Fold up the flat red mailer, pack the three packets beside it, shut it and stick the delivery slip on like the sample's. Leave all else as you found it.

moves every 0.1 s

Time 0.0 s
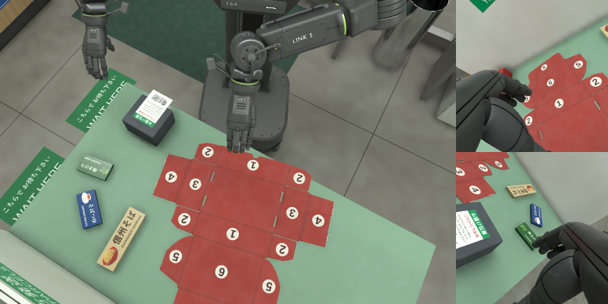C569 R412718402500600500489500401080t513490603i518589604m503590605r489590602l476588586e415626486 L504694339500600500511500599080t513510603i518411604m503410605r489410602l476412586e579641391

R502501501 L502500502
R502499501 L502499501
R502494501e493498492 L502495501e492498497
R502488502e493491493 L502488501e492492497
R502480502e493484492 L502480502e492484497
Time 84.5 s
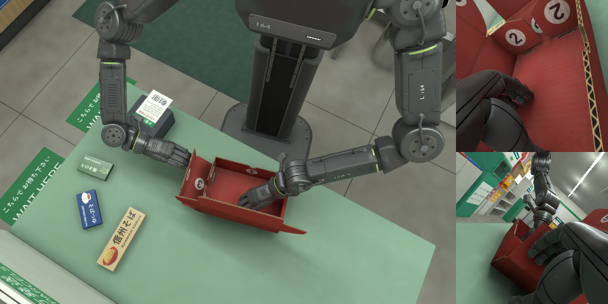C569 R467751342553584486581445479050t512508604i518570605m503570605r489571602l477573591e429684409 L521766315498600499595502531075t513505604i518417605m504417605r489416603l477417589e610690334

R540488488m501501501
R541487488 Lt502498501
R539491489499500499500i500501500
R533495490499500497500
R527500492499500495500
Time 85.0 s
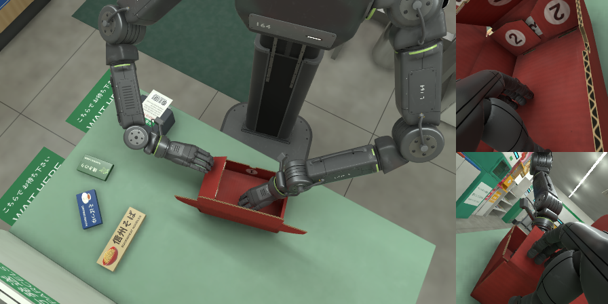C569 R483746338554583486581445479050t512508604i518571605m504570606r489571602l477573591e431686408 L521766315498600499595502531075t513505605i518417605m503417605r489416603l477417589e610690334

R522503493499500494500e510510493
R520506494500500500500t500498500i500502500m499504499r500502500l500500501 Lt502499501
R521508493503500512500
R518507494504500517500l500501500 Lm499487500
R511505495m500502500
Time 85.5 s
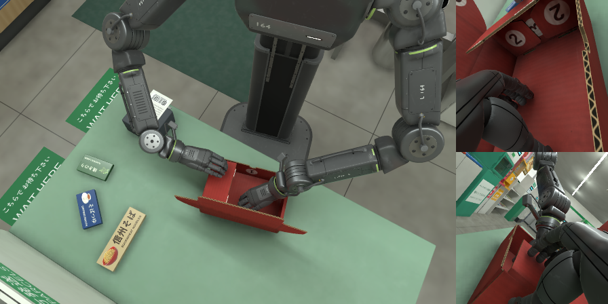C569 R492749335549586487584450479054t512506604i518573605m503574604r489573602l477574592e432688404 L521766315498600499595502531075t513504605i518417605m503417605r489416603l477417589e610690334

hold
R501501499501500502500m500501501l499502499 Lt502500500
hold
Rm500499500 Lt502501499
Rm500499500l499503499 Lt501500500i500501500m500493500
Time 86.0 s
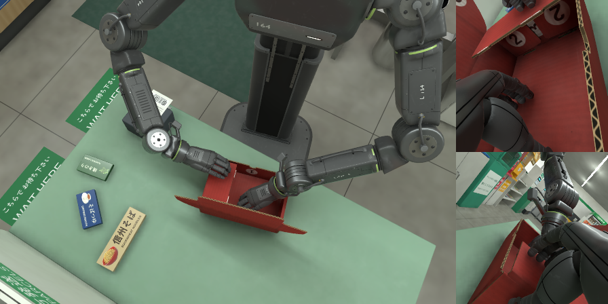C569 R493749335544589489586455478055t512506604i518573605m503575605r489573602l478572593e431687404 L521766315498600499595502530078t513505605i518417605m503412605r489416603l477417589e610690334

Rm500498500 Lt500493501i499504501m500503500
Lt500485503i499508502m500509501
R501501498 Lt501480503i499509502m501511501
R501501497i500501500m501498500 Lt501479502i500509501
Lt501473502i500513501m501512501
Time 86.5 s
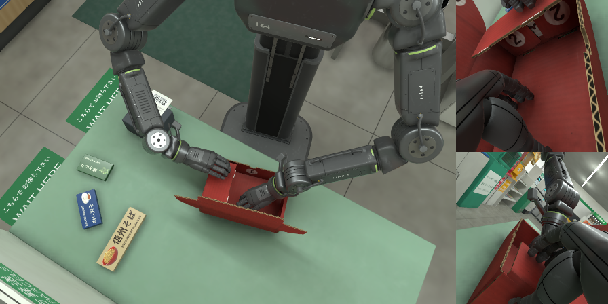C569 R493749335544589489586455478055t512506604i518573605m503574605r489573602l477572592e432687403 L521766315499600500595501530077t512505605i517419606m503412604r489416603l477417589e610690334

Lt501472501
Ri500499500 Lt501476501i500511501m500508501
Lt501482501i500506501m500505501
Rm499498500 Lt501489501i500502501m500502501
R501501499500500501500t501499500i500501500m499499501r500501500 Lt500496500i500498500m500500501
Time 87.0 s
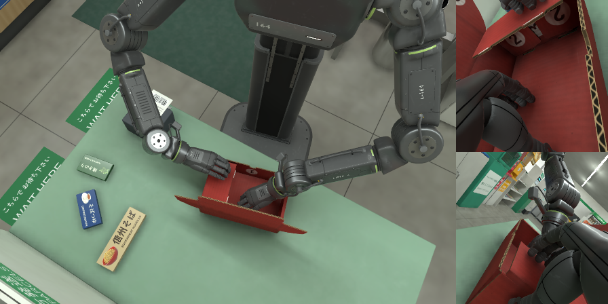C569 R493749334544589489586455478054t512506604i518573605m504573605r489573602l477572592e432687403 L521765315499600500595500531065t512498606i517423607m503419605r489416603l477417589e610690333

R503502499502500507500 Lt500499499i501497499m500499500
R504503498504500514500 Lt500501500i501496499
R506505497506500521500 Lt500502500
R507507497506500524500t500502500i500498500m500498500r500498500l500501499 Lt500502500i501495499m500498500
R506511497506500523500l500499500 Lt500503499
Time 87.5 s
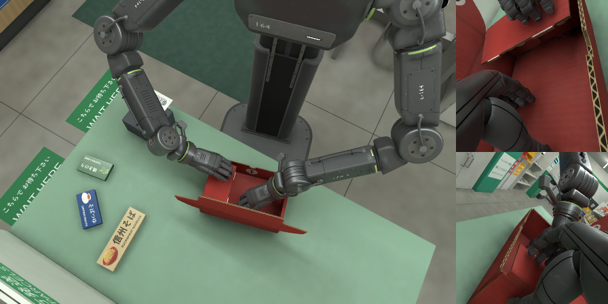C569 R494751334526596494593474476055t513505604i518573605m503572606r489574602l477572592e429684398 L521765315499600500595501531065t512499606i517423606m503419605r489416603l477417589e610690333

R503515498505500521500t500504500i500498500m500497499r500498500l499501499
R500518499504500516500t500506500i500495500m500499499r500495500l499500499e503498482 Lt500503500i500497500
R497520500503500511500t500508500i500493500r500493500l499499499
R494519501502500508500t500508500i500488500r500488500l499494499
R492517502502500506500t500507500i500497500m500498500r500496500l499499498 Lt500503499
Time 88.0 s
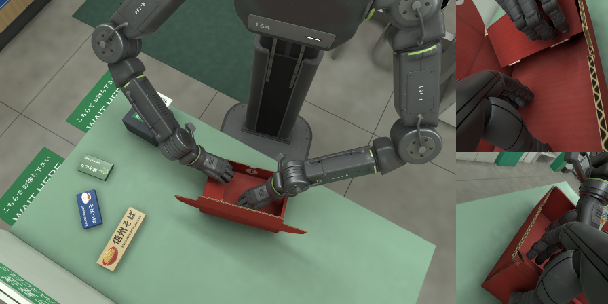C569 R493758334504600499597496475042t513513604i518565605m503570605r489565602l478566594e430683392 L521766315500600500595500530070t512501606i518417606m503420604r489416603l477417589e609690333

R493513501501500506500i500501500
R494509501501499505500t500506499i500499499m500494500r500499500l500499499 L505511501
R495506501501498504500r500499500l500497500 L505501501502502501500t501500500
R496504501501497503500t500504500i500495500m500496500r500499500l500496500 L505488501504505502500
R497504501501497503500t500503500i500495500m500497500l500497500 L504470500507509503500
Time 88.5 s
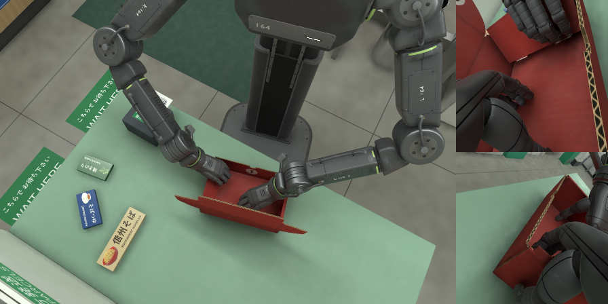C569 R490762335498600500597502477032t513521604i518564605m503565605r489563602l477563592e431683391 L522765315499600501596501529074t513503605i518416606m503417605r489416603l477417589e610689333

R498503502501496503500t500503500m500497500l500497500 L501452500509512506500
R500503502501495505500t500506499i500495500m500497500l500497500 L496448501507514508500t500501500
R500503502501494506500t500507499i500494500m500497500r500499500 L488453502504515511500m500499500
R501504501501493508500t500508498i500493499m500497500l500498500 L474460504498517515500
R501505501501492510500t501510498i500493499m500496500l500498500 L462465504494517518500
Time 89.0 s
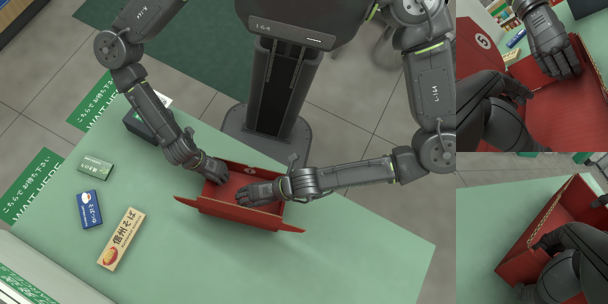C569 R489762335491600501598509484027t513522604i518562605m503562605r489563602l477559592e432683389 L518747315488599509599511510075t513505605i518417606m503416605r489416603l477417589e613676322

R502505501501492510500t500511497i500492498r500499500 L457471505492516518500e477489485
R501504502501493509500t500512497m500497500 L460477505492513516500e476491487
Rt500513496i500493499r500498500l500499500 L473485503494508511500
R502503501t500514496i500493499m500498499 L486492502496504506500
Rt500515496i500492499m500498499r500498500l500498500
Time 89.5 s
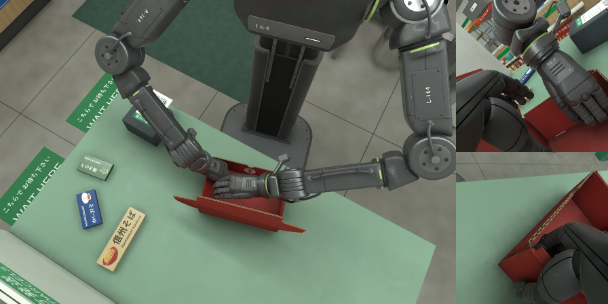C569 R489763335481598501598519492020t514525603i518558604m503558605r489561602l477557592e433683385 L503738316470595503595530492075t513505605i518417606m503416605r489416603l477417589e606673318

hold
Rt499516495i500490498m501497500r500498500
Rt499517494i500489498r500498500l500499500
Rt500519493i500489497m500496499r500498500
Rt500520492i499488497r500498500l500498500
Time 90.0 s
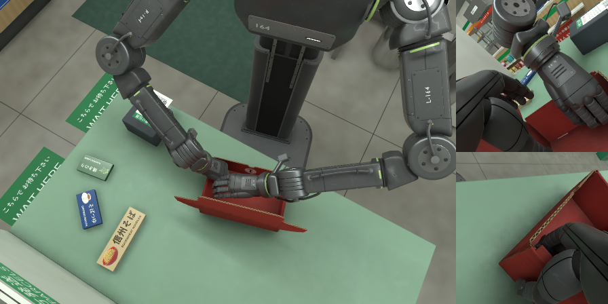C569 R489763335481598501598519492017t514527603i518557605m504556605r489558602l477556592e434683385 L503738316469595503595531491075t513505605i518417606m503416605r489416603l477417589e605673318

Rt500521492i499487497m500496499r500497500
L502499502
Rt501522492i500485496m500495499r500497499
Rt501523490i500484495m500494498r500497499l500499500
Rt501524489i500483494m500493498l500498500
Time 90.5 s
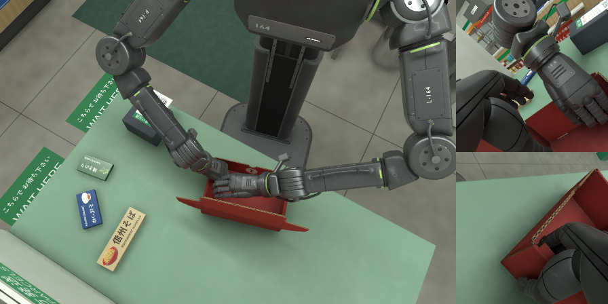C569 R489763335480598501598520492013t513530603i517556605m503555605r490554601l477554592e434683385 L504738317469595503595531491075t513505605i518417606m503416605r489416603l477417589e606673318

hold
Rt502525488i499482493m501493497r500499500
hold
Rt502526487i499481493m500492497r500498500l499499500 Lt503499500i500498499
Lt525484500i501488496m500494500r500498499
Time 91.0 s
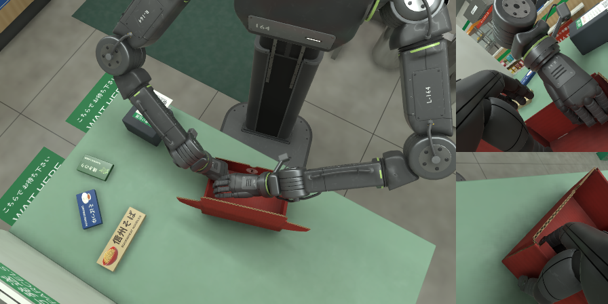C569 R489764335480598501598520492010t513531602i517555605m504554605r490552601l477552592e434683385 L504738317469595503595531491075t513504605i518417606m503416605r489416603l477417589e606673318

Rt503527486i500480492m500491497r500498500 Lt545460491i502478489m500479497r499490497l498496498
R501501501 Lt545439474i504472483m500470492r498478492l495490494
Lt518430462i504476482m500466483r497470485l492485489
Ri500480492r500497499 Lt491444466m500476484r497475484l491481483
Lt481467480m500488490l494486486
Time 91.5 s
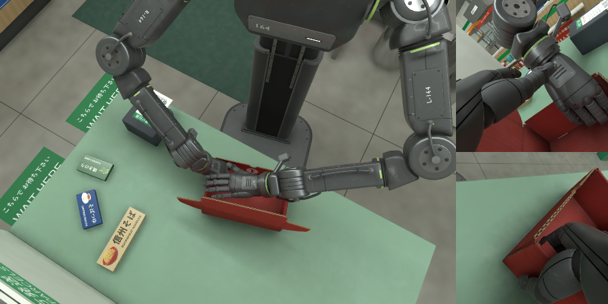C569 R489764335480598501598520492009t513532602i517555605m503553605r489551601l477551592e434683385 L504738317469595503595531491034t562427570i522383585m503377591r486385589l470404579e606673318

Lt491490495i500501500m501498499r499498498l497495495
Lt497502504i498532516m500515510r500507506l499500499
Lt498513513i496570505m501562516r502542518l501515512
Lt490521517i495577471m501588485r505578498l508550513
Lt480523515i497549457m501571455r506575464l514568486
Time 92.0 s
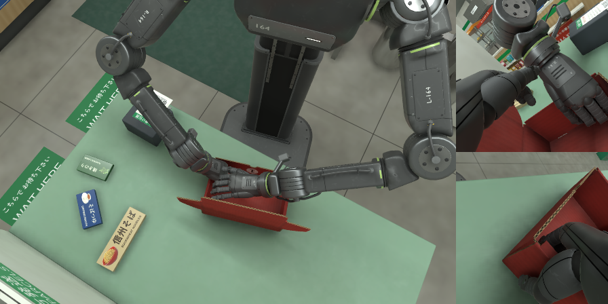C569 R489764334480598501598520492009t513532602i518554605m503553605r489550601l477551592e434683385 L504738317469595503595531491000t547427577i519451589m504435603r488425602l469416588e606673318

Lt482518511m501533455r504544451l512553460
Lt489509504l508520462
Lt496503500i500500495m500500494r500501488l503501482
Lt499502500i500499496m500499495r500500495l501500495
R501501502500500499500 L495505499r500499496l500499496
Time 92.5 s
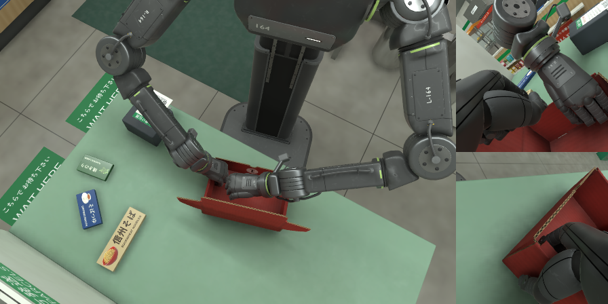C569 R489764334480598501598520492009t513532602i518554605m503553605r489550601l477551592e434683385 L504738317469595503595531491000t529443585i517465555m505467556r492469552l482469549e606673318

R501500502500499496500 L483516496500498500500t499502500l500499497
R500500502499500492500 L472525494500497500500
R499500502498500489500 L465528497500497500500
R499500501497500489500t502525488r501497499 L465524500
R499499501497500490500 L469518504
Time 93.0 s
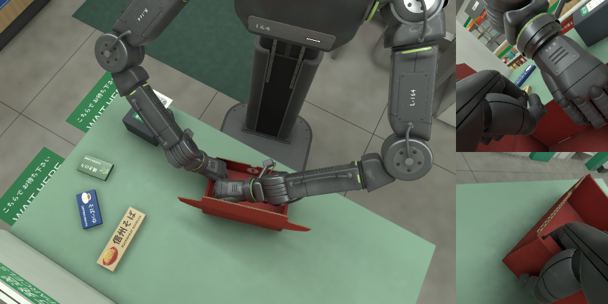C569 R489764335490600499599510492007t513534602i519554605m503553605r489551601l477551592e433683387 L493747315469595503595531494000t529445585i517464553m505466554r492468549l481468546e594678319

R500499501498500493500 L476512505
hold
R501499501499500498500t502522489i498479491m501491496
hold
hold
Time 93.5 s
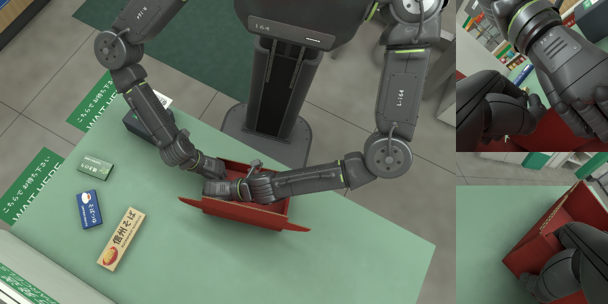C569 R489763335497600497600503492006t513535602i516554605m504553605r490551601l477551592e432683389 L487750316469595502595531494000t529445585i517464553m505466554r492468549l481468546e587681321

R501500500
R501500500
hold
hold
L501504502
L502508502500501500500
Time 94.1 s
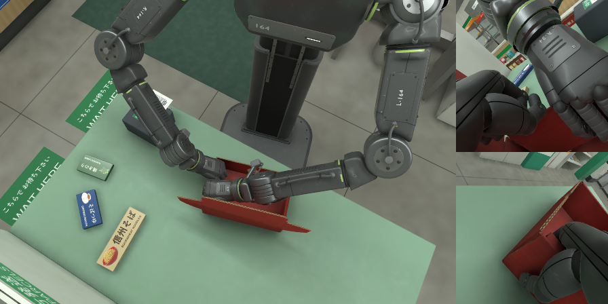C569 R489763335497600497600503492006t513535602i515554605m504553605r490551601l477551592e432683389 L487751316469595502595531494000t529445585i517464553m505466554r492468549l481468546e587681321

L503512502
L504512501
R501500501500500501500 L504514501
R501501500501500502500 L504515501
R502502500501500504500t502523488i501479491m500491496r500496499l500499500 L504517501i500501500
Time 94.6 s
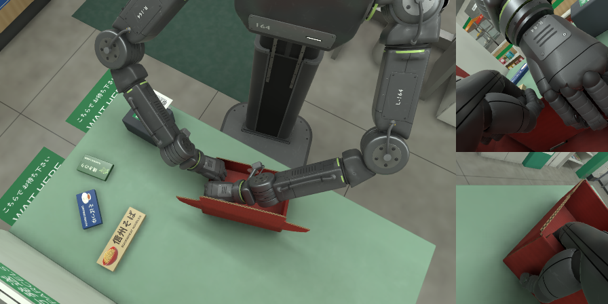C569 R489764335495600498600504492004t513535602i516552604m504551604r490549601l477551592e432683389 L488754316468595503595532493000t529440579i518464553m505466554r492468549l481468546e588685325

R502503500502500506500l500497500 L504519501
R502504500502500507500 L503519502t499506508
R502506501503500507500i496482492 L502519502t499508512
R502507502502500507500 L502518502t499510514i499501499
R501507501502499506500 L501518502t499512517
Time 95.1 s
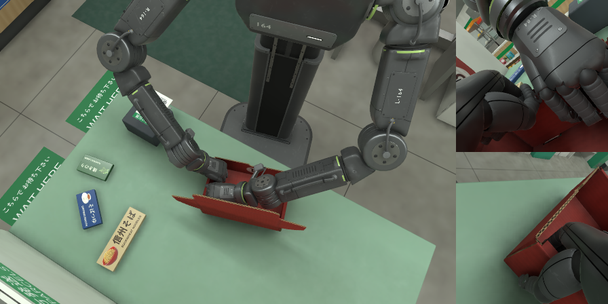C569 R490764335486599500599514492004t513532603i514549603m504549603r490547600l477548592e433683386 L489756316467594504594533494000t529437573i518464553m505466554r492468549l481468546e588689328

Rt503527486i502483493m500496499 Lt498513518
Lt498515521i499500498
Lt498516522
Lt497518523i499500497
Ri503482492 Lt497520524i499501498
